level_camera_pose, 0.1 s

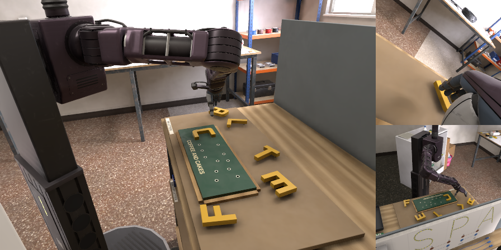R 70 398 924, -1 100 0, 3 0 100, 81, tips 12 -12 103, 18 91 104, 3 91 105, -10 91 101, -24 88 85. Base. Camera 1341, -3 45 89, 100 7 0
R518599481499600500503500600081t500500500i500500500m500500500r500500500l500500500 B500500500

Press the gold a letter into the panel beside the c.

R522600493499600500534500594081i500501500m500501500r500501500
